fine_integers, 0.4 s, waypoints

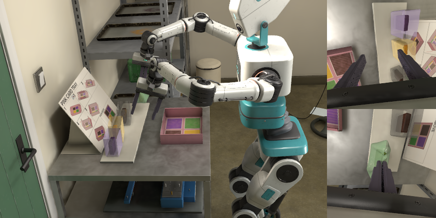R 624 -201 157, 24 0 -97, 97 1 24, 2. L 569 136 171, 36 -10 -93, 93 9 36, 84. Base. Camera 279 1680 1003, 11 -88 -46, -99 -9 -7
62375,-20077,15748,20858,21039,2495,186,56944,13555,17083,19032,20360,2532,8397,0,0,0

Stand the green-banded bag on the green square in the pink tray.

47485,-12910,15525,21342,21373,1800,0,56943,13599,17109,19027,20361,2539,8397,10,0,-1
